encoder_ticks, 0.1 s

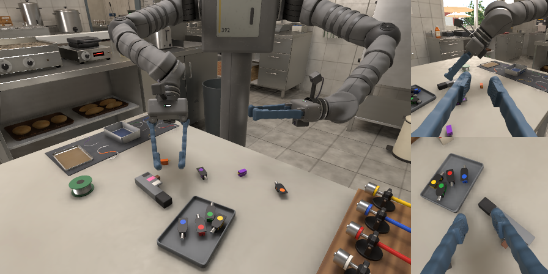R joints 77 29 -93 76 -146 55 35, 765 -130 79, 65 15 -75, 24 -97 1, 39. L joints 69 46 -101 83 8 50 -155, 600 75 155, 26 -97 0, -95 -25 -17, 28. Camera 1241 33 415, -87 -13 -47, -15 99 -1
2921,2378,991,2917,391,2671,2451,39,2836,2575,900,2991,2144,2611,281,28

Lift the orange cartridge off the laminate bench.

2955,2456,954,3026,513,2771,2337,39,2836,2575,900,2991,2144,2612,281,28
